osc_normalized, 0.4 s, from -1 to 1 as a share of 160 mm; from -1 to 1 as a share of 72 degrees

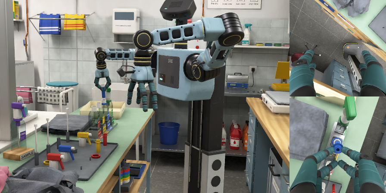R 210 -629 272, -17 -25 -95, -96 27 10, 14, tips 19 -15 130, 19 16 130, -19 8 128, -19 -7 128. L 429 367 363, 0 0 -100, 0 -100 0, 112, tips 19 66 131, 19 -66 131, -19 -66 131, -19 66 131. Base. Camera 979 1504 599, -44 -88 -16, -90 44 2

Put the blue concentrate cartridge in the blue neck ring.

[-0.002, -0.004, 0.002, 0.000, 0.000, 0.000, 1.00, 0.000, 0.000, 0.000, 0.000, 0.000, 0.000, 0.000, 0.000, 0.000, 0.000, 0.000, 0.000, 0.000, 0.000, 0.000, 0.000, 0.000, 0.000, -1.00, 0.000, 0.000, 0.000, 0.000, 0.000, 0.000, 0.000, 0.000, 0.000, 0.000, 0.000, 0.000, 0.000, 0.000, 0.000]
